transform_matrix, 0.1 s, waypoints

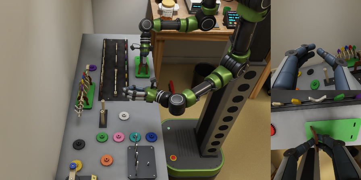R 409 -121 944, 2 1 -100, 2 -100 -1, 0, tips 0 -9 144, 12 6 146, -12 6 146. L 525 282 1128, 99 -6 12, -1 -94 -34, 3, tips 0 11 146, 12 -10 147, -12 -10 147. Base. Camera 549 1067 1945, -6 -69 -72, -100 4 5
right matrix: 1.000 0.017 0.018 0.409 0.017 -1.000 0.013 -0.121 0.018 -0.013 -1.000 0.944; gripper: 0.000; thumb: 0.000 -0.009 0.144; index: 0.012 0.006 0.146; middle: -0.012 0.006 0.146
left matrix: -0.130 -0.012 0.991 0.525 -0.333 -0.941 -0.055 0.282 0.934 -0.337 0.119 1.128; gripper: 0.003; thumb: 0.000 0.011 0.146; index: 0.012 -0.010 0.147; middle: -0.012 -0.010 0.147
base: 0.000 0.000 0.000

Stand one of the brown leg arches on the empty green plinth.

right matrix: 1.000 -0.006 -0.001 0.409 -0.006 -0.999 -0.052 -0.117 -0.001 0.052 -0.999 0.944; thumb: 0.000 0.014 0.131; index: 0.012 -0.018 0.132; middle: -0.012 -0.018 0.131
left matrix: -0.130 -0.021 0.991 0.525 -0.339 -0.939 -0.064 0.281 0.932 -0.344 0.115 1.128; thumb: 0.000 0.010 0.146; index: 0.012 -0.009 0.146; middle: -0.012 -0.009 0.146
